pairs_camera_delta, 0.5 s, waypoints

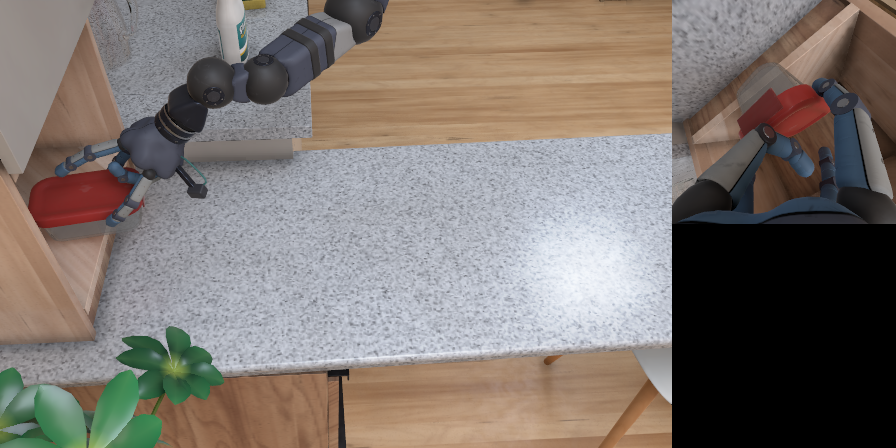R -350 -53 972, -70 59 41, -68 -34 -65, 42, tips 0 28 98, 54 0 154, 0 86 147, -54 -1 154. Base. Camera 842, 0 -66 -75

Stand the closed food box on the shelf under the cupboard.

position x=-106 y=-22 z=+30 rotation rx=-0.2 ry=-0.1 rz=+0.2 grip=+1 thumb thumb_x=+0 thumb_y=+0 thumb_z=+0 index index_x=-17 index_y=+1 index_z=-1 middle middle_x=+0 middle_y=+0 middle_z=+0 ring ring_x=+17 ring_y=+1 ring_z=-1 | base forward=+0 left=+0 turn_left=+0.0
